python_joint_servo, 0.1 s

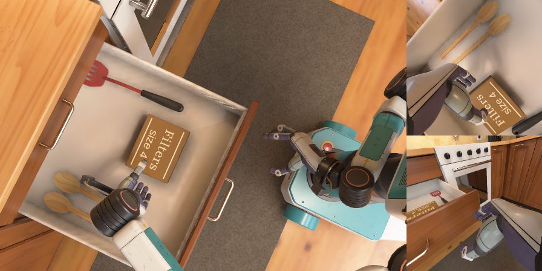R joints 7 8 -77 122 -59 -102 130, 311 77 686, 60 40 -69, 55 -83 -1, 72, tips 15 4 122, 21 91 122, 4 91 123, -12 91 119, -28 91 103. L joints 65 52 -63 81 -101 81 -67, 585 271 694, 0 -73 -68, -2 -68 73, 68, tips 15 -5 121, 21 -88 123, 4 -88 122, -12 -89 119, -28 -88 105. Torso joints 258. Camera 456 197 1671, 3 -9 -100, -90 -43 1
right.servo_j([0.114, 0.131, -1.341, 2.125, -1.034, -1.786, 2.261])
right.gripper.move(0.072)
right.move_thumb(0.015, 0.004, 0.122)
right.move_index(0.021, 0.091, 0.122)
right.move_middle(0.004, 0.091, 0.123)
right.move_ring(-0.012, 0.091, 0.119)
right.move_little(-0.028, 0.091, 0.103)
left.servo_j([1.141, 0.900, -1.102, 1.416, -1.769, 1.419, -1.161])
left.gripper.move(0.068)
left.move_thumb(0.015, -0.005, 0.121)
left.move_index(0.021, -0.088, 0.123)
left.move_middle(0.004, -0.088, 0.122)
left.move_ring(-0.012, -0.089, 0.119)
left.move_little(-0.028, -0.088, 0.105)
torso.move(0.258)

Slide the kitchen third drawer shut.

right.move_middle(0.003, 0.092, 0.123)
right.move_ring(-0.012, 0.092, 0.119)
right.move_little(-0.028, 0.092, 0.104)
left.servo_j([1.187, 0.945, -1.074, 1.488, -1.746, 1.466, -1.179])
left.gripper.move(0.074)
left.move_thumb(0.015, -0.002, 0.122)
left.move_index(0.021, -0.091, 0.123)
left.move_middle(0.004, -0.092, 0.122)
left.move_ring(-0.012, -0.091, 0.119)
left.move_little(-0.028, -0.092, 0.103)
